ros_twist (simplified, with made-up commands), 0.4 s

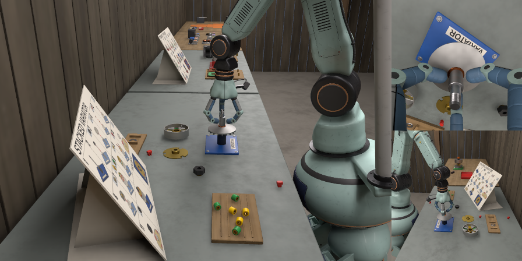R 273 -140 87, 1 -1 -100, -4 100 -1, 29, tips 0 -23 132, 20 11 133, -19 11 132. Base. Camera 306 1012 512, 5 -93 -37, -100 -5 0

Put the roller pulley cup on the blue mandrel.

twist: {linear: {x: 0.000, y: 0.000, z: 0.050}, angular: {x: 0.00, y: 0.00, z: 0.00}}
gripper: {position: 0.030}
thumb: {thumb_x: 0.000, thumb_y: 0.000, thumb_z: 0.000}
index: {index_x: 0.000, index_y: 0.000, index_z: 0.000}
middle: {middle_x: 0.000, middle_y: 0.000, middle_z: 0.000}
cmd_vel: {linear: {x: 0.000, y: 0.000}, angular: {z: 0.000}}
